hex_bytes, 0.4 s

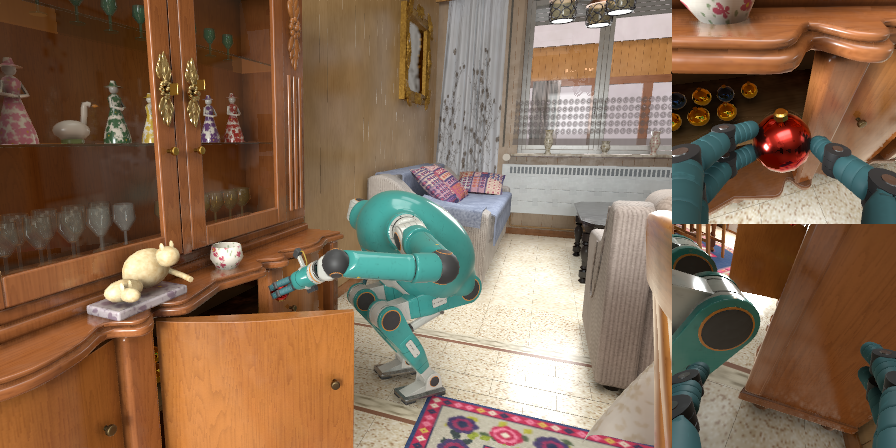R 66 606 1989, -42 28 -86, -86 -42 29, 126, tips 0 -75 146, 12 74 147, -12 74 147. L -153 423 1244, -65 49 58, 67 1 74, 43, tips 0 31 145, 12 -29 147, -12 -30 147. Camera 652, 0 18 98, 100 0 0

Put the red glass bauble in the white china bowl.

800800800800800800000800800800800800800800800800BC07BF5C19706B5723C52800800800800800800800800800
